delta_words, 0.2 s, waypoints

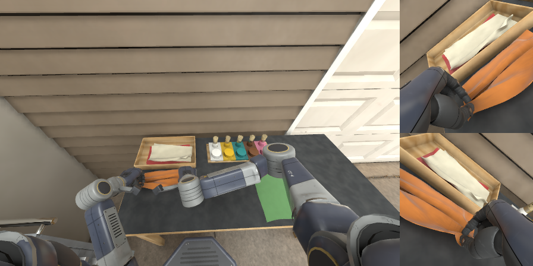R -76 605 266, -9 100 2, -14 -3 99, 0, tips 15 47 122, 15 61 125, 7 45 63, -10 43 56, -22 42 51. L -270 613 264, 9 100 2, -7 3 -100, 0, tips 16 -44 122, 16 -58 124, 7 -45 63, -10 -43 56, -22 -42 51. Base. Camera 671, 0 72 70, 100 0 0

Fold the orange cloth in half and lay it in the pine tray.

Rt501510496i502486495m500500501r500500500l501500501 Lt500491496i502511496m500500500r500500500l500500500 B500500500
